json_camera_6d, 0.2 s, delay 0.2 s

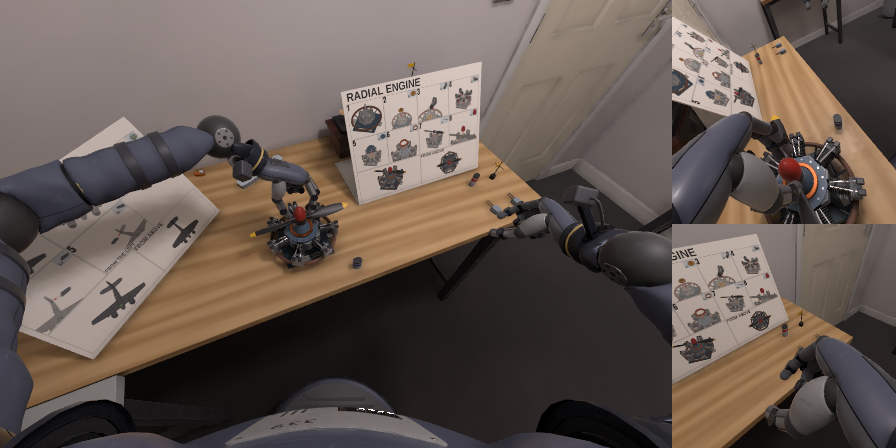R 331 -1 558, -51 17 85, 58 -66 48, 21, tips 15 22 124, 15 72 125, 7 43 74, -10 40 66, -21 39 60. L -84 -31 627, 11 76 64, -92 33 -23, 33, tips 15 -22 124, 24 -70 125, 7 -71 125, -10 -42 59, -22 -40 54. Base. Head 0 54. Camera 625, 0 -58 -81
{"right": {"position": [0.331, -0.001, 0.558], "rotation": [-0.643, -0.729, -0.236, 0.575, -0.663, 0.479], "gripper": 0.021, "thumb": [0.015, 0.022, 0.124], "index": [0.015, 0.072, 0.125], "middle": [0.007, 0.043, 0.074], "ring": [-0.010, 0.040, 0.066], "little": [-0.021, 0.039, 0.060]}, "left": {"position": [-0.084, -0.031, 0.627], "rotation": [0.387, 0.561, -0.732, -0.916, 0.326, -0.234], "gripper": 0.033, "thumb": [0.015, -0.022, 0.124], "index": [0.024, -0.070, 0.125], "middle": [0.007, -0.071, 0.125], "ring": [-0.010, -0.042, 0.059], "little": [-0.022, -0.040, 0.054]}, "base": [0.000, 0.000, 0.000], "head": [0.000, 0.950]}

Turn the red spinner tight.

{"right": {"position": [0.332, -0.001, 0.559], "rotation": [-0.642, -0.729, -0.236, 0.576, -0.663, 0.479], "gripper": 0.021, "thumb": [0.016, 0.021, 0.124], "index": [0.015, 0.072, 0.125], "middle": [0.007, 0.044, 0.074], "ring": [-0.010, 0.040, 0.065], "little": [-0.021, 0.039, 0.059]}, "left": {"position": [-0.083, -0.030, 0.625], "rotation": [0.780, 0.420, -0.465, -0.617, 0.642, -0.455], "gripper": 0.033, "thumb": [0.015, -0.023, 0.124], "index": [0.024, -0.070, 0.125], "middle": [0.007, -0.070, 0.125], "ring": [-0.010, -0.039, 0.064], "little": [-0.021, -0.040, 0.058]}, "base": [0.000, 0.000, 0.001], "head": [0.002, 0.951]}
